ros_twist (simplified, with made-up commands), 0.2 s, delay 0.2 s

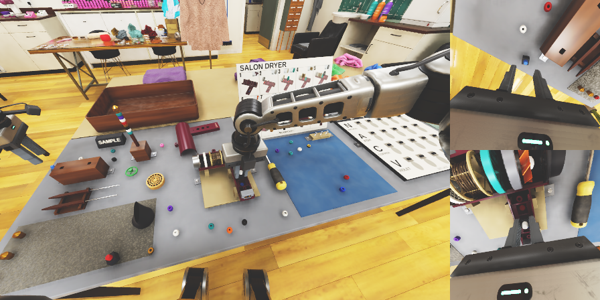R 389 -41 59, 0 1 -100, 26 -97 -1, 18. L 421 616 86, 0 0 -100, -84 -54 0, 36. Base. Head 1 47. Camera 119 2 453, 68 2 -73, 2 -100 0

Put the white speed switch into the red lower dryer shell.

right_twist: {linear: {x: -0.001, y: 0.001, z: -0.009}, angular: {x: 0.00, y: 0.00, z: 0.00}}
right_gripper: {position: 0.000}
left_twist: {linear: {x: 0.000, y: 0.000, z: -0.065}, angular: {x: 0.00, y: 0.00, z: 0.09}}
left_gripper: {position: 0.036}
cmd_vel: {linear: {x: 0.000, y: 0.000}, angular: {z: 0.00}}
head: {pan: 0.00, tilt: 0.00}
